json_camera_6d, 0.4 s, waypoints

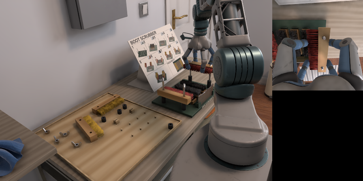R 318 -127 1136, 9 87 48, 99 -11 1, 87, tips 0 -52 157, 54 0 157, 0 54 157, -53 0 157. Base. Camera 584, -8 -88 -47
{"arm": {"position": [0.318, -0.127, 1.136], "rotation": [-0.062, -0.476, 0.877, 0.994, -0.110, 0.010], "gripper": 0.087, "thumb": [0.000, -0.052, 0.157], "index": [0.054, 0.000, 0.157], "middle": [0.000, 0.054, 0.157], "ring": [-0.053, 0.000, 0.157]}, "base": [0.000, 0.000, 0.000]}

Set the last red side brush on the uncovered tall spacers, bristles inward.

{"arm": {"position": [0.322, -0.083, 1.159], "rotation": [-0.062, -0.478, 0.876, 0.994, -0.110, 0.011], "gripper": 0.072, "thumb": [0.000, -0.038, 0.154], "index": [0.032, -0.002, 0.153], "middle": [0.002, 0.032, 0.153], "ring": [-0.032, -0.002, 0.153]}, "base": [0.000, 0.000, 0.000]}
